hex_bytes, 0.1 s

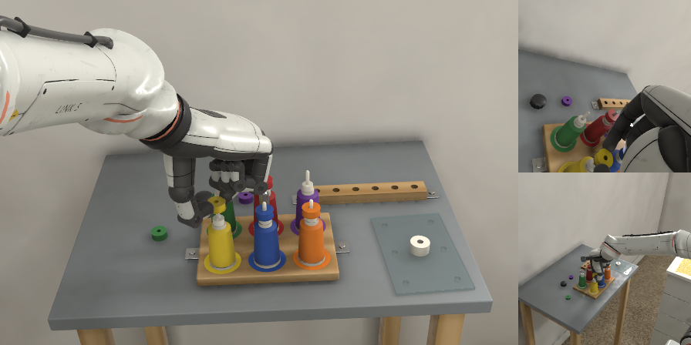R -78 517 687, 3 100 2, 66 -3 75, 8, tips 24 45 154, 25 86 156, 9 64 89, -15 61 79, -31 59 72. Camera 627, -3 55 83, 100 5 0

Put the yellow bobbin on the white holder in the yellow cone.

8017FF822800800800FFF800800800800800800800800800800800800800800800
